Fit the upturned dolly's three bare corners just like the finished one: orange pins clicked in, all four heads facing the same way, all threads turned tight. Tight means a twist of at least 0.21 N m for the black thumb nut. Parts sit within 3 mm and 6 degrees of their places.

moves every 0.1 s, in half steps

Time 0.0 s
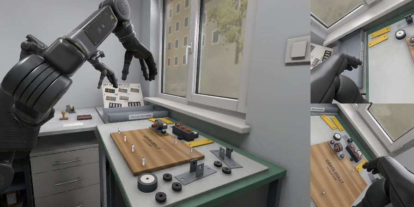C509 R482503405500600500566500575096t515488623i521606624m504606625r487607622l472604602e438508339 L429517497500600500435500424096t515512623i521394624m504394625r487393622l472396602e347486520

R497498500 L497498500
hold
Ri501500500r500489501l500498501
Ri502500500m501500500r500458494l502476507
Ri502500500m502500500r502437467l506446496
Rm502500500r503449447l507439468
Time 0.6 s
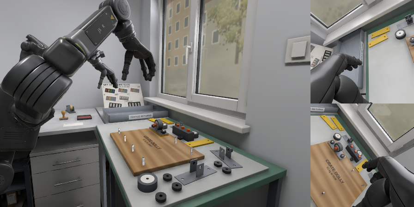C509 R482503405500600500566500575096t515488623i523605624m505606625r488563614l474577609e438508339 L429517497500600500434500424096t515512623i521394624m504394625r487393622l472396602e347486520

Rr502476456l505461455
Rr501496479l501489465
Rl500501483
Rr500500498
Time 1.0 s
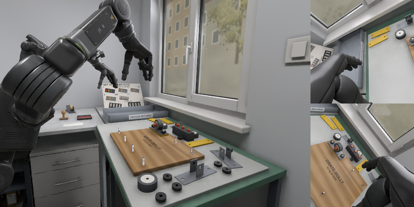C509 R482503405500600500566500575096t515488623i523606624m506606625r490539570l478539563e438508339 L429517496500600500434500424096t515512623i521394624m504394625r487393622l472396602e347486520

Rr500501496l501500497 B501495506
B503484520
Rr500500498 B506470538
Rr500500499 B509461551
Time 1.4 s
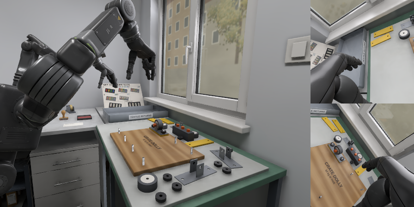C509 R487503411500600500561500579096t515488623i523606624m506606625r490540567l479539560e447508342 L429517499500600500439500421096t515512623i521394624m504394625r487393622l472396602e347486517

B510457556
B509460551
B506470538
B503486519
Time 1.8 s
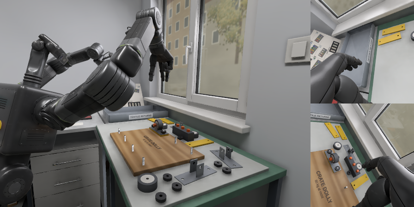C509 R504504426499600500549501587096t515488623i523606624m506606625r490540566l479539560e472507352 L433518504499600500451500413096t515512623i521394624m504394625r487393622l472396602e346486511

hold
hold
hold
hold
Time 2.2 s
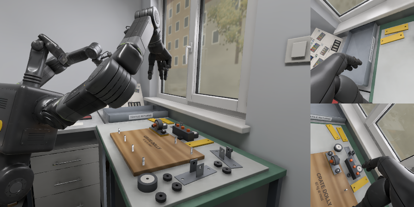C509 R501502427500600500549500587096t515488623i523606624m506606625r490540566l479539560e473507353 L430517505500600500452500412096t515512623i521394624m504394625r487393622l472396602e346486511

hold
hold
hold
hold
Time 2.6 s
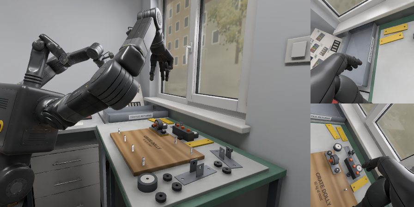C509 R503503427500600500549500587096t515488623i523606624m506606625r490540566l479539560e473508353 L432517505500600500452500413096t515512623i521394624m504394625r487393622l472396602e346486511

hold
hold
R511512504500514500500t500504501i500495501m500496500
R525530508500532500500m500495500
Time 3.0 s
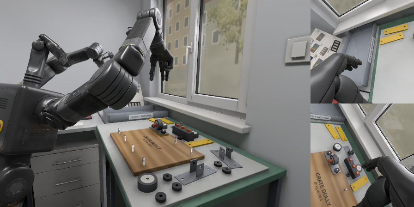C509 R504504427500600500552500586096t515489623i523604625m506606625r490540566l479539560e473508353 L432517505500600500452500413096t515512623i521394624m504394625r487393622l472396602e346486511

R543550513500552500500t500504501m500495500
R556562515500566500500t500505501i500498500m500499500
R564570519500574500500t500502500i501500500m500499500
R564572519500574497500
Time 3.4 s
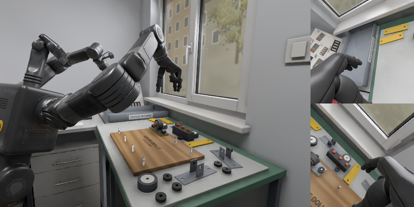C509 R515517430499600500583501556091t515494625i523600625m506601625r490540566l479539560e474509353 L432517505500600500452500413096t515512623i521394624m504394625r487393622l472396602e346486511

R564572519500576497500t500499500
R564572519499576498500
R564572519500576500500
R565574520502576499500
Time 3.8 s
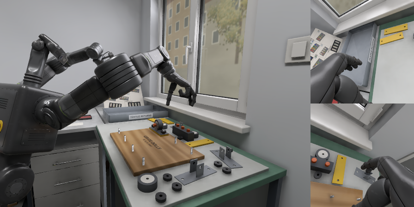C509 R529533434499600500600501504092t515493624i524601625m506601625r490540566l479539560e476501361 L432517505500600500452500413096t515512623i521394624m504394625r487393622l472396602e346486511

R565572520500576497500
R565572520500576497500
R562572520502576499500
R564574519502578499500
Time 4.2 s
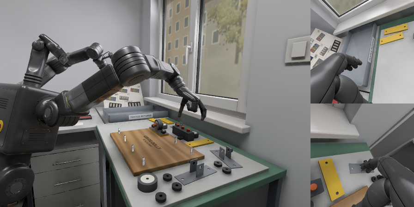C509 R543548438500600500588500452092t515493625i524601625m506601625r490540566l479539560e481495382 L432517505500600500452500413096t515512623i521394624m504394625r487393622l472396602e346486511

R564572519500576500500
R560568517500570500500
R547556515499556498500
R532538509500540497500
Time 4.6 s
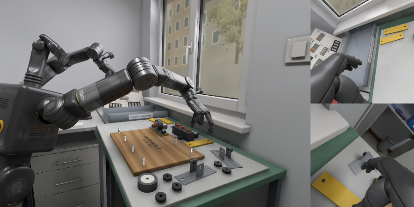C509 R556563442499600500554500416092t515493625i524601625m506601625r490540566l479539560e486501408 L432517505500600500452500412096t515512623i521394624m504394625r487393622l472396602e346486511

R515518505502522499500
hold
R497496497
hold
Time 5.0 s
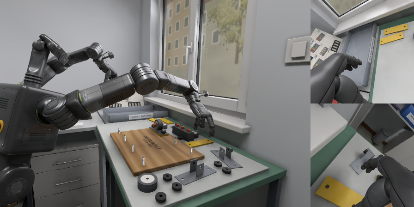C509 R558565443500600500546500411092t515493625i524601625m506601625r490540566l479539560e487504413 L432517505500600500452500413096t515512623i521394624m504394625r487393622l472396602e346485511

hold
hold
R496496498
R495494497
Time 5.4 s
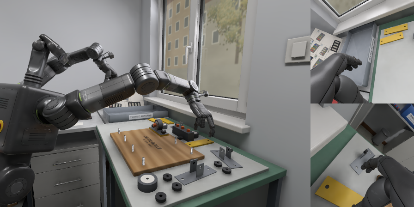C509 R558565443500600500546500411092t515493625i524601625m506601625r490540566l479539560e487504413 L432517505500600500452500412096t515512623i521394624m504394625r487393622l472396602e346486511

hold
hold
hold
R496520498
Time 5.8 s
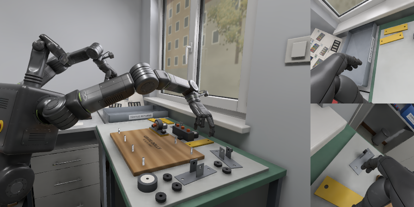C509 R558565443500600500546500411092t515493625i524601625m506601625r490540566l479539560e487504413 L432517505500600500452500413096t515512623i521394624m504394625r487393622l472396602e346486511

R496542498499500498500
R497556497
R497554500
R496546498
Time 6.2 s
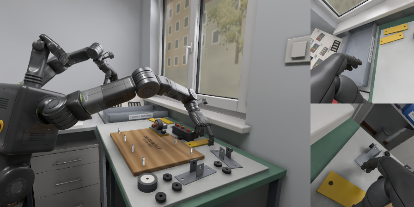C509 R558577442500600499546500411092t515493625i524601625m506601625r490540566l479539560e488508413 L432517505500600500452500413096t515512623i521394624m504394625r487393622l472396602e346486511

R496536498
R497520497
hold
hold
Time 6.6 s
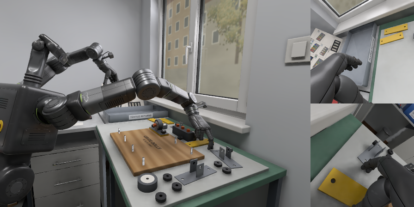C509 R558580442501600499546499411092t515493625i524601625m506601625r490540566l479539560e489510413 L431517505500600500452500412096t515512623i521394624m504394625r487393622l472396602e346485511

hold
Rt500505500i500494500m500494500
Rt500511500i500488500m500488500
Rt500512500i500488500m500487501
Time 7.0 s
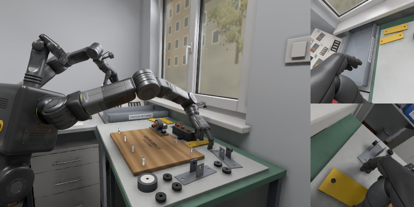C509 R558580442501600499546499411082t515497624i524592625m506597625r490540566l479539560e489510414 L432517505500600500452500413096t515512623i521394624m504394625r487393622l472396602e346486511

Rt500512500i500489500m500487501
Rt500513500i500495500m500487501
Rt500506500i500495500
Rt500506500m500489500
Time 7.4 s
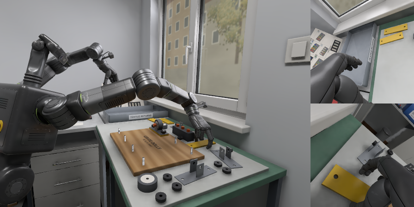C509 R558580442501600499546499411066t515506624i524584625m506591626r490540566l479539560e489510413 L432517505500600500452500413096t515512623i521394624m504394625r487393622l472396602e346486511

Rt500505500m500495500
Rm500495500
Rt500505500m500495500
Rm500495500
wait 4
Rt500507500i499497500m500497500l500500499
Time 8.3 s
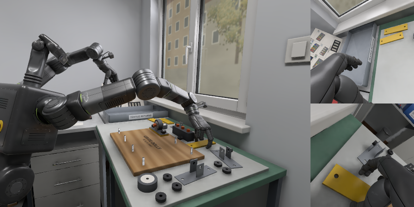C509 R558580442501600499546499411063t515507624i524582625m506590625r490540566l479539560e489510414 L432517505500600500452500413096t515512623i521394624m504394625r487393622l472396602e346486511

Rt501519499i499491499m500491499r500500497l500500498
Rt502530496i499486498m500486498l501500497
Rt502531494i499487498m500484497r500500497
Rt502523496i499489499m500491499r500500497l501501497
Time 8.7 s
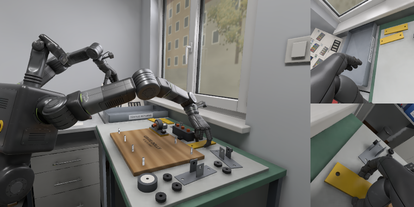C509 R558580443500600500546500411045t514517624i523576625m506578624r490540563l479539557e489510414 L431517505500600500452500412096t515512623i521394624m504394625r487393622l472396602e346486511

Rt501513498i500492499m500498500r500500497
Rt501504500i500496500m500503501r500500497l500500498
Rt501500500i500499500m500505501r500500497l500500498
R497502497t501504500i499497500m500503501r500501499l500501499
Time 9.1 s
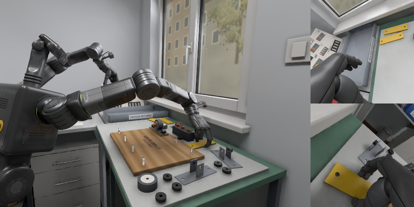C509 R558580443500600500546500411048t515515624i524576625m506580624r490540560l479540554e489510413 L432517505500600500452500413096t515512623i521394624m504394625r487393622l472396602e346486510

R497498497t501508499i499495499m500499500l500501499
Ri499495500r500501499l500501499
hold
Rm500499500r500501498l500501498
hold
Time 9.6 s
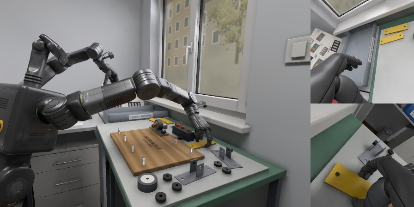C509 R558580442500600500546500411047t514516624i524576625m506579625r490541558l478541552e489509413 L432517505500600500452500413096t515512623i521394624m504394625r487393622l472396602e346486511

hold
Rr499501499
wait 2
R497496497
hold
R497492497t502508500i499494499
R496490498
R496486498
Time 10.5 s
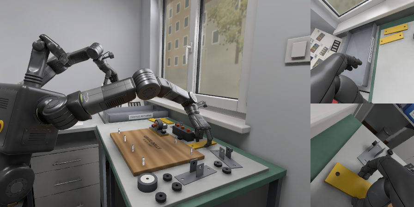C509 R558580442500600500546500411047t515516624i523577626m506579625r490542557l478542551e489509413 L432517505500600500452500413096t515512623i521394624m504394625r487393622l472396602e346486511

R496482498
R497474500500498500500
R496468498500496500500
R492458494500482500500
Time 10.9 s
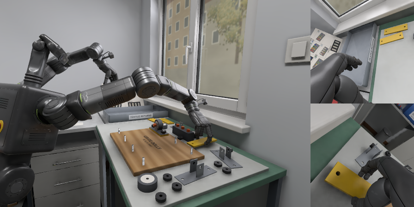C509 R558575442500600500547500412046t515516625i523577626m506579625r490542557l478542551e488507412 L432517505500600500452500413096t515512623i521394624m504394625r487393622l472396602e346486511

R484454487500462500500
R477446483500446500500
R470446478500438500500e485468400
R465448475500432500500e481482387
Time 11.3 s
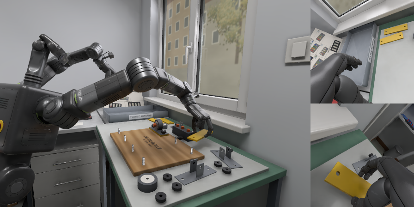C509 R554565439500600500574500433046t515516625i523577626m506579625r490542557l478542551e486500395 L432517505500600500452500413096t515512623i521394624m504394625r487393622l472396602e346485511

R457458468500432500500e482506375
R456470467500436500500e485530378
R456482467500442500500e481538392
R455492470500442500500e469516408
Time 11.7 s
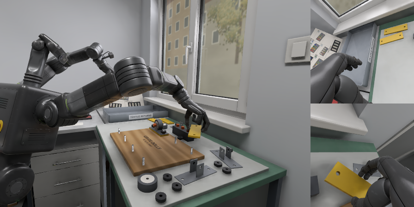C509 R545560433500600500596500473046t515516625i523577626m506579625r490542557l478542551e482504370 L432517505500600500452500413096t515512623i521394624m504394625r487393622l472396602e346486511

R453498467500440500500e454494419
R450498464500438500500e445488418
R452512462500438500500e447498427
R460522466500442500500
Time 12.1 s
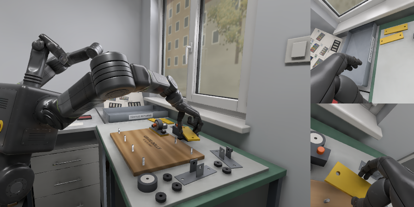C509 R536561426501600500598499518046t515516625i523577626m506579625r490542557l478542551e471502353 L432517505500600500452500413096t515512623i521394624m504394625r487393622l472396602e346486511

R469526474498452501500
R477520483498464501500
R488508492500480500500
R495500497
